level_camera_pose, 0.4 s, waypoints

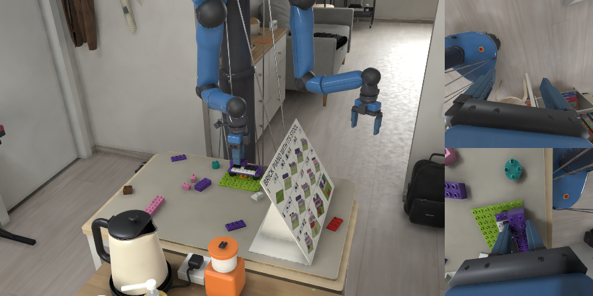R 16 867 1453, 0 100 0, 37 0 93, 31. L 551 841 1616, 1 100 0, 67 -1 -74, 94. Base. Camera 938, -3 49 87, 100 6 0
R504717613500600500537500593031 L638710654501600500567499426094 B500500500

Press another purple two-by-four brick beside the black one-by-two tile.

R504715613500600500537500593000
